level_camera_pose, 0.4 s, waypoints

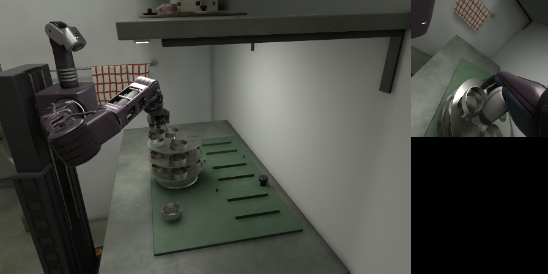R -177 365 899, -1 100 1, 11 -1 99, 34, tips 12 8 105, 13 71 106, 6 37 53, -9 35 47, -18 35 43. Base. Camera 1424, -1 39 92, 100 3 0
R456591475499600501511499599034t500500500i500500500m500500500r500500500l500500500 B500500500

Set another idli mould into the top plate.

R456597475500600501511499599018t500511499i500489499
